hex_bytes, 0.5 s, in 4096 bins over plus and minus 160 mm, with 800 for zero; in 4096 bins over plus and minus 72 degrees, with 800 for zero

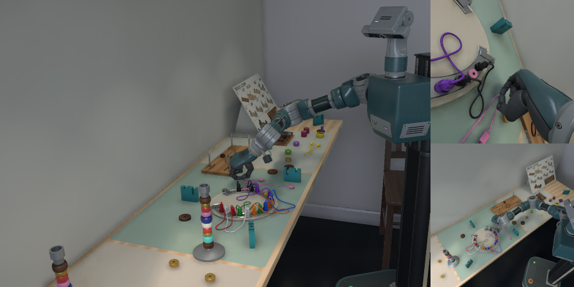R 58 681 1576, -3 94 34, -100 -1 -6, 0, tips 18 40 107, 19 50 109, 7 46 63, -10 43 56, -22 42 51. Base. Camera 699, -2 32 95, 100 6 0

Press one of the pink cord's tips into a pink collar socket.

800800800800800800E2E7EA6E78687CB9308647F47E987A8027E58718107E486F800800800
